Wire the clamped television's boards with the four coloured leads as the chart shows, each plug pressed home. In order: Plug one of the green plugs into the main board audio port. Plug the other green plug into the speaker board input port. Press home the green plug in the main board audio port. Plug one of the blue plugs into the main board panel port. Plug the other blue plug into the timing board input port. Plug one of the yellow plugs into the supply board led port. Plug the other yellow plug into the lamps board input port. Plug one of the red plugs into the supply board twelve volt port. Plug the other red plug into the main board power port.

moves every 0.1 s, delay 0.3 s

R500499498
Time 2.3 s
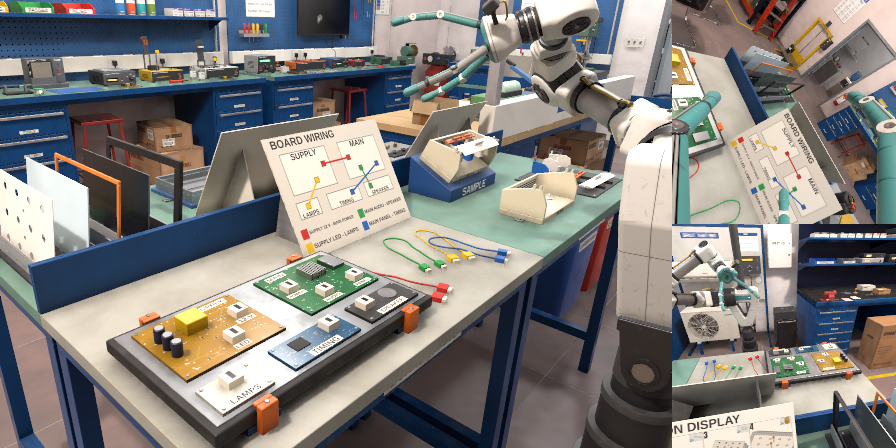C522 R538524509412540525514471595175t500404700i583548700m417548700e634531564

hold
R500500498
Re506502502
Re507500501
Re509499502
Re509498501
Re511498502
Re512496502
R500500498e513495501
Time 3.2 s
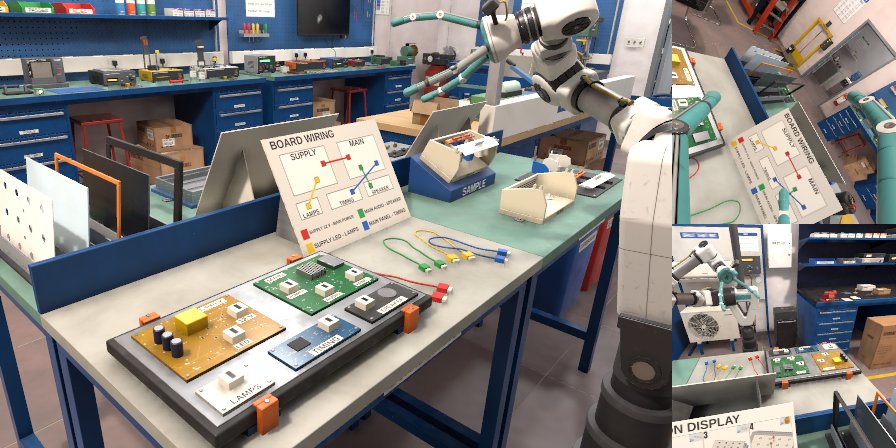C522 R538524509412540525514471595175t500404700i583548700m417548700e635530564

Re514494501
Re514494502
Re514493501
Re514492501
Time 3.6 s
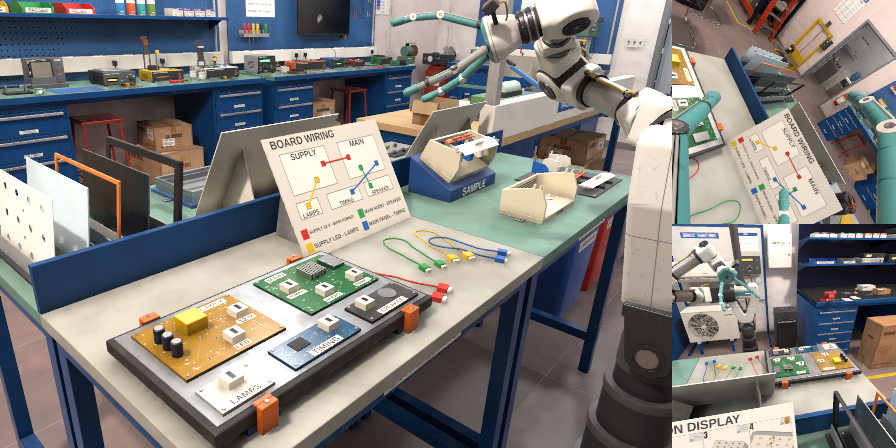C522 R538524509412540525514471595175t500404700i583548700m417548700e638527564

Re514491501
Re515491502
Re514490501
Re513491501
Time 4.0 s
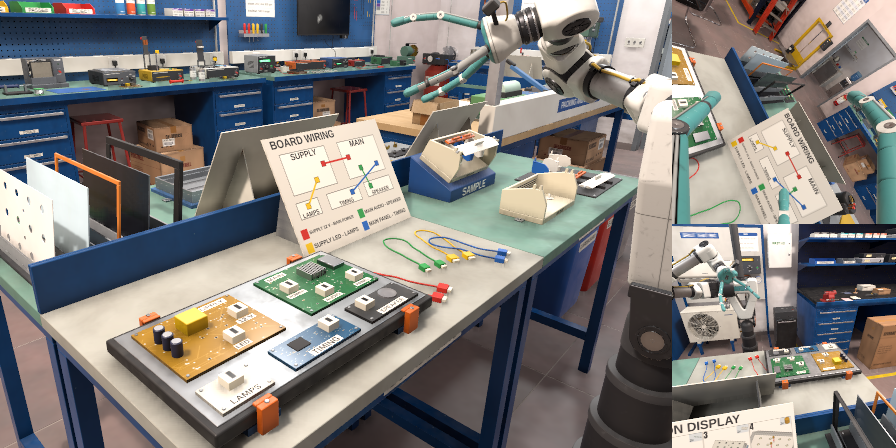C522 R538524509412540525514471595175t500404700i583548700m417548700e640525564

Re512492501
Re512492501
Re512490500
Re512490500
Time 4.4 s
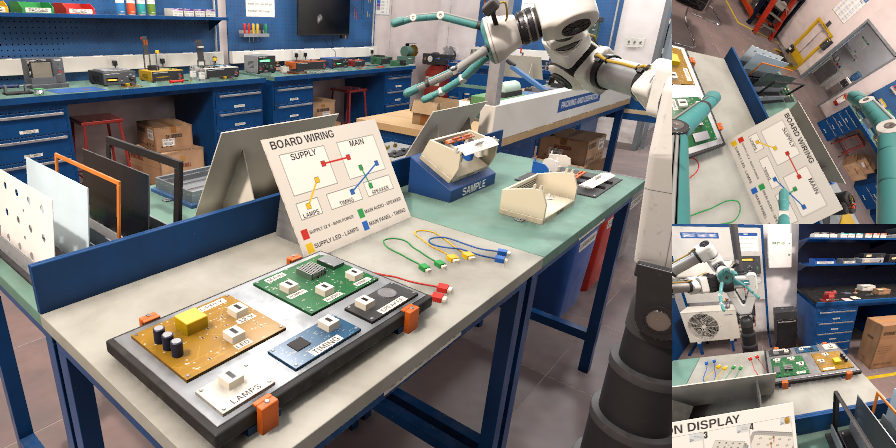C522 R538524509412540525514471595175t500404700i583548700m417548700e643520564

Re513490501
Re512490500
Re512490500
Re512489500
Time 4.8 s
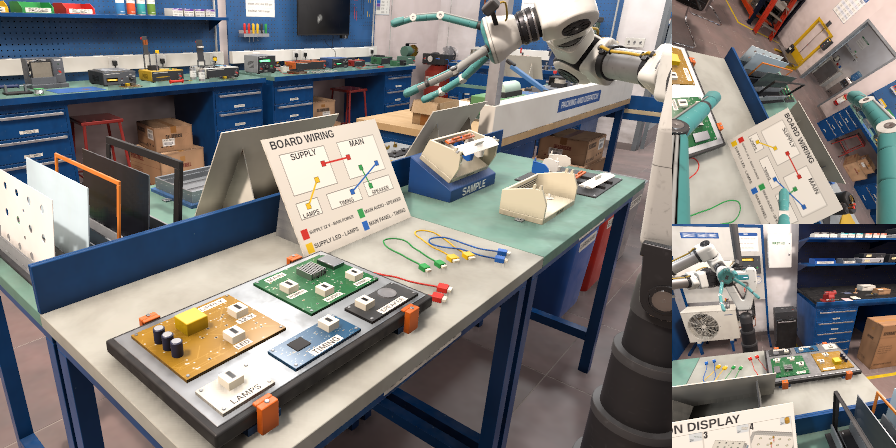C522 R538524509412540526514471595175t500404700i583548700m417548700e646517564

R500499498e511491500
Re510493500
Re509495500
R500498498e508495500
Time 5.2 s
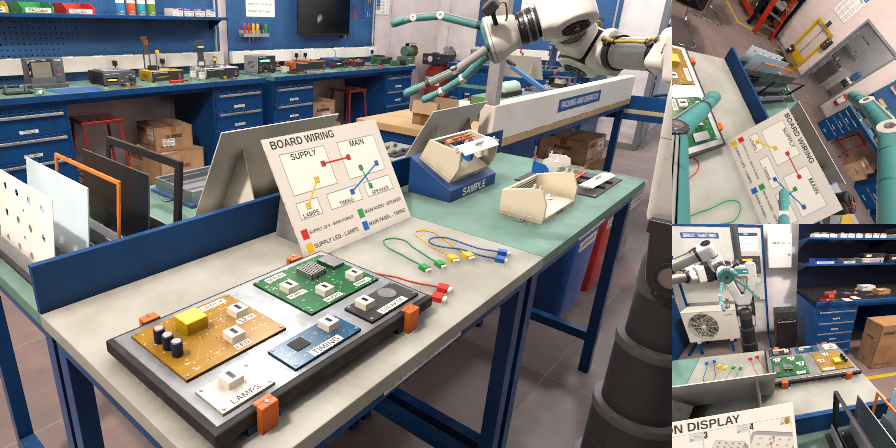C522 R538524509412540525514471595175t500404700i583548700m417548700e647514564

Re507496500
hold
hold
hold
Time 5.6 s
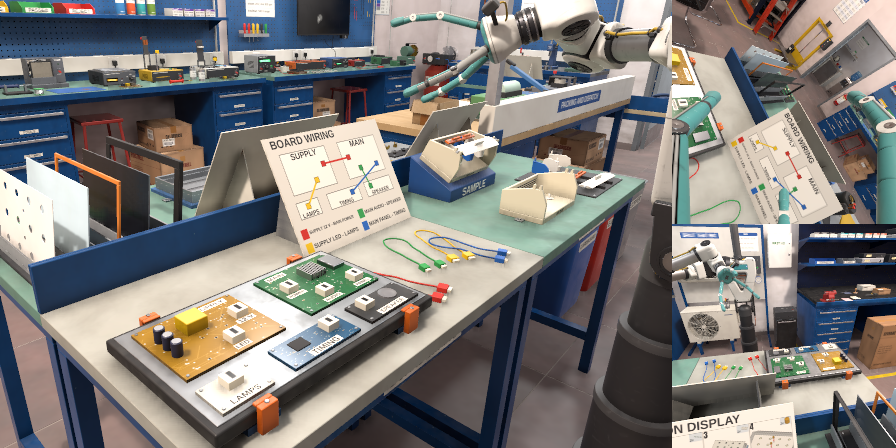C522 R538524509412540525514471595175t500404700i583548700m417548700e649512564

hold
B501503502
B503511506
B505522511
B508534516
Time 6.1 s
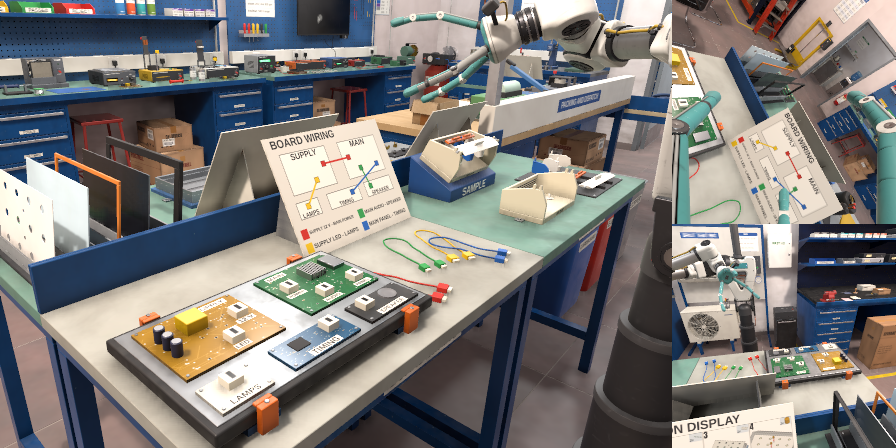C522 R538524509412540525514471595175t500404700i583548700m417548700e648511564

B510545522
B512554526
B513560530
B514563532
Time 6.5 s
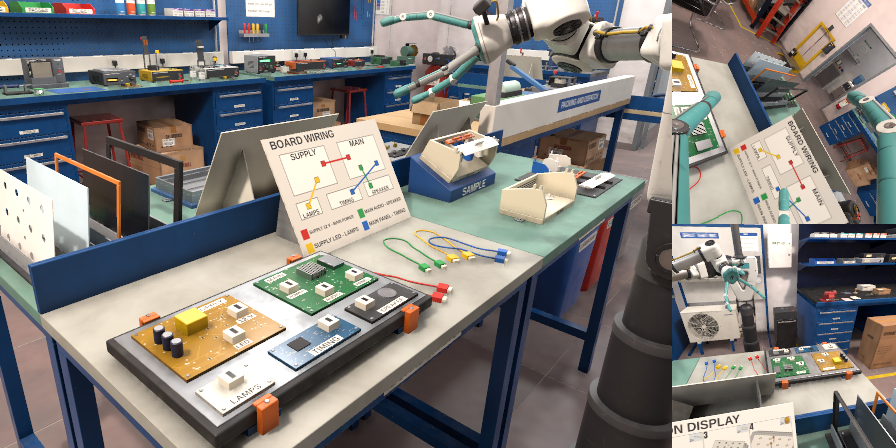C522 R531524503411540523512472595175t500404700i583548700m417548700e636511559

B515566534
B515567534
B514566534
B513562532
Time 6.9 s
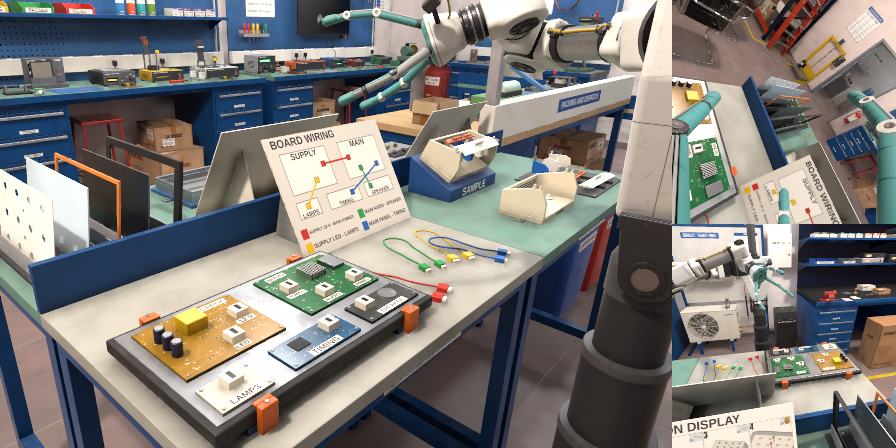C522 R503524476410540515503471596175t500404700i583548700m417548700e604511543

B513557529
B512551526
B510542522
B507532516
